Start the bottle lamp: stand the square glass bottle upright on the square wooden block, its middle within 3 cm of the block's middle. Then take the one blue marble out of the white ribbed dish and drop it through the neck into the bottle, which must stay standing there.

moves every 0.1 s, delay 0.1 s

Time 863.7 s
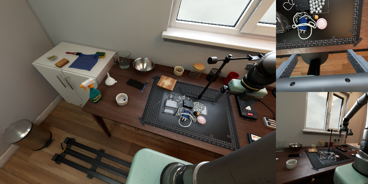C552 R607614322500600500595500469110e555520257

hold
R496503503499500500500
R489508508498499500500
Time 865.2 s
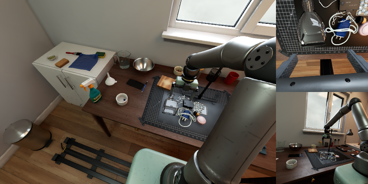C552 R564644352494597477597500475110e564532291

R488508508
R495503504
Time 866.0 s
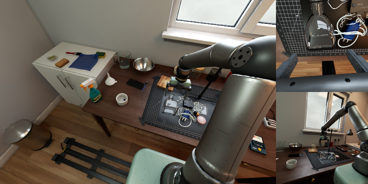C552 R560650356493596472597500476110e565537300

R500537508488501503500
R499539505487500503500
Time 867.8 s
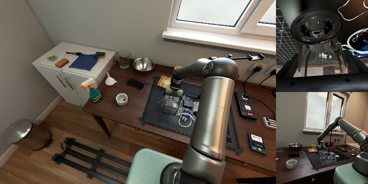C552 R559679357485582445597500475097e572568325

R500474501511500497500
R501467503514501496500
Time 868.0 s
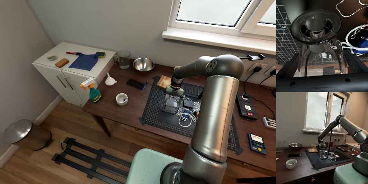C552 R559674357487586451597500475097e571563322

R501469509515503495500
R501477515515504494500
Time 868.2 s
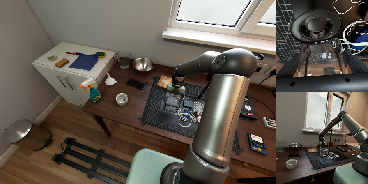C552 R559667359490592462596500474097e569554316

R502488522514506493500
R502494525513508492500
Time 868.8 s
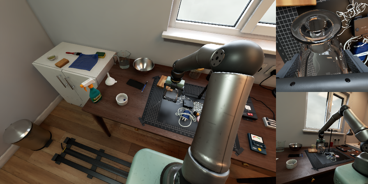C552 R561662374503600493590494456097e561545310

R503496527513509492500
R503496527514509492500
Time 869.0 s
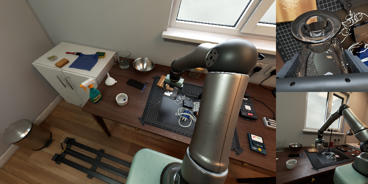C552 R561662380509600503586494449097e557544310

R503496527514509492500
R503495526513509492500
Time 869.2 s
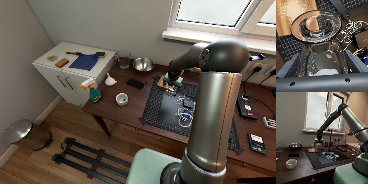C552 R562661386516598513582494443097e553544311

R504496526513509492500
R504497527513508491500
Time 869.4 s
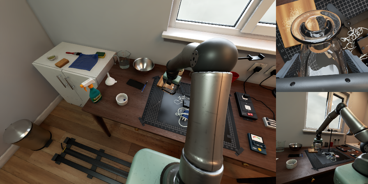C552 R563661392522595521577496437097e548544312

R504498527513508490500
R504499526513508489500
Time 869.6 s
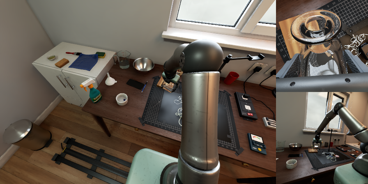C552 R564660398530591529573497432097e541546313

R504500526512508488500
R504501526511508488500
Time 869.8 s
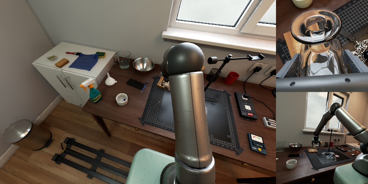C552 R565660404539585535568498427097e532549316

R504503527511507487500
R505503526511507487500e456540513
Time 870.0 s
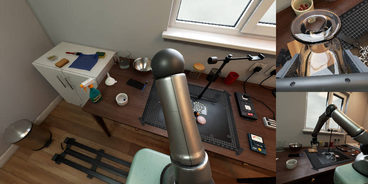C552 R566661410549578539564499423097e522555319

R504503525510506487500e460543511
R504503523509506487500e468543510
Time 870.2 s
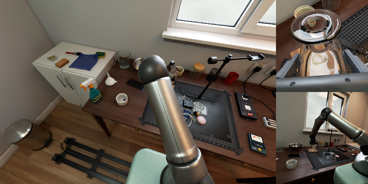C552 R567662415558570542560499420097e513564321

R502502517508505490500e478535508
R502501512506503493500e486525505
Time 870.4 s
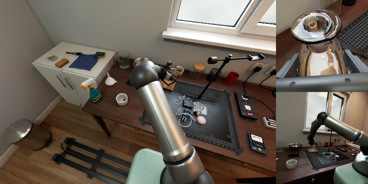C552 R567663420566562544556499417097e506573324

hold
hold
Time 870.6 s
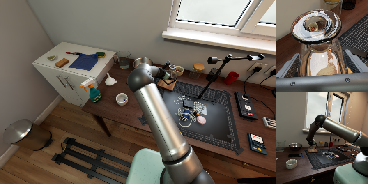C552 R567663422569557545555500416097e503578325

hold
R500499500500500499500
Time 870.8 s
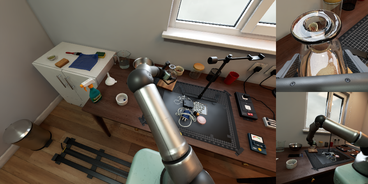C552 R567663422569557545555500416097e502579325

hold
R500500500
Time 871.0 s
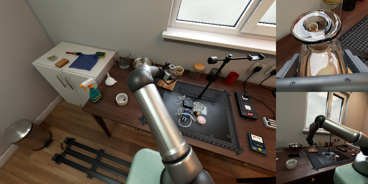C552 R567663422569557545555500416097e502579325

R500507500
R500514500
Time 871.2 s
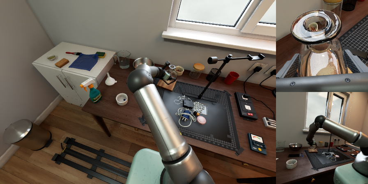C552 R567664422569557545554500416097e502580325

R499517500
R499515500501500500500
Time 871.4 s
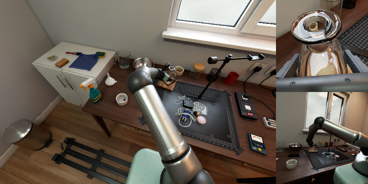C552 R568668422569557545554500416097e502582326

R500509499
R500503499
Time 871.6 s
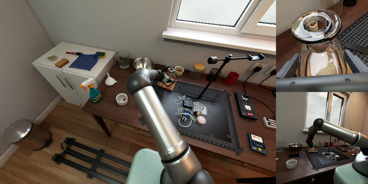C552 R568670423569556545554500416097e501585327

hold
hold
R500504499499500500513
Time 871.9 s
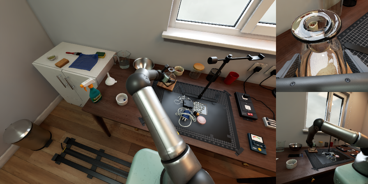C552 R567670423569556545554500416097e500586327

hold
hold
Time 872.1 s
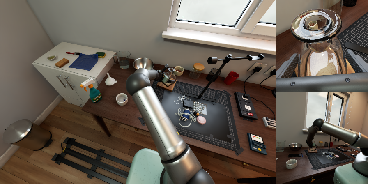C552 R567671422569556545555500416110e500586327

hold
R496499497500500501500
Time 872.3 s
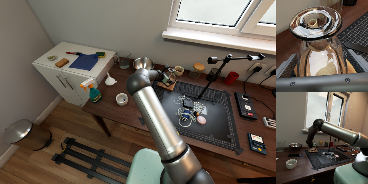C552 R567671422569556545555500416110e500586327

R490498493499500502500
R481495488498501503500
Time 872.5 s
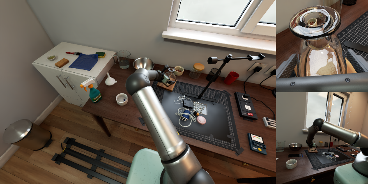C552 R566671421569557545555500416110e500586326

R473492483497501505500
R466490479496502506500
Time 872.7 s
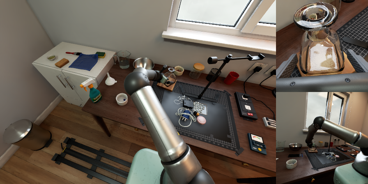C552 R561670418568560543554500416110e499582324

R461489478496505507500
R461489479496507508500
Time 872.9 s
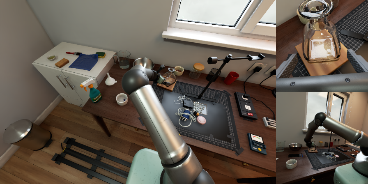C552 R553667414565564540552500415110e498576321

R464489480495508508500
R470491485496508506500
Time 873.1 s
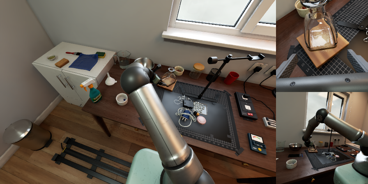C552 R545665409563569535547501412110e498571318

R478494490497507505500
R487496494498504503500
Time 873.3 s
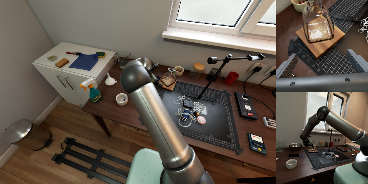C552 R539663406562573529542500409110e498567316

R496498498499502501500
R499500499
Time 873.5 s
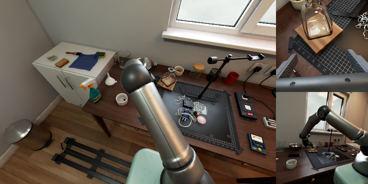C552 R536662405561574527540500408110e498566316

hold
hold
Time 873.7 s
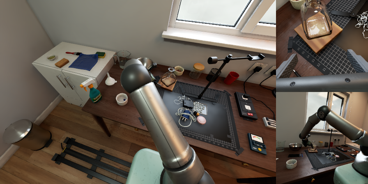C552 R536662405561574526540500408110e498566315

R491501496499501503493
R479503491499503507480
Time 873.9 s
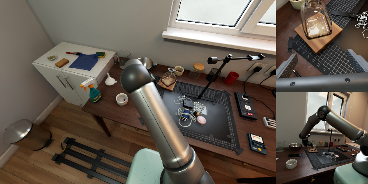C552 R536662405561575526539500408108e498566315

R465504485498505511500
R455505481496506514485
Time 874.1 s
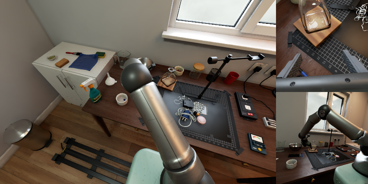C552 R530663402557579524537501407090e499565315

R449505479496506516500
R447506478496507516485
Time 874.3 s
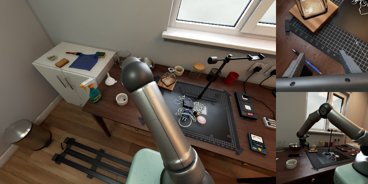C552 R519664398548585519532502405075e499562313

R446505477495507516500
R446505477495507517485
